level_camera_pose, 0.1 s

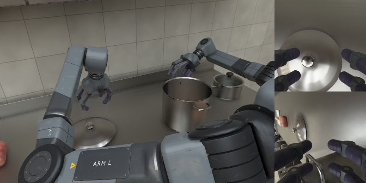R 194 536 1063, -74 56 -38, 50 83 26, 25, tips 22 -22 176, 22 22 176, -22 22 176, -22 -23 176. L -211 515 808, -23 91 36, 83 -1 55, 69, tips 22 44 176, 22 -44 176, -22 -44 176, -22 44 176. Camera 699, -1 50 86, 100 2 0
R548634516426556462550583526025t500500500i500500500m500500500r500500500 L447629452477591536583499555069t500500500i500500500m500500500r500500500

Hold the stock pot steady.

L439637451475590535582500557069
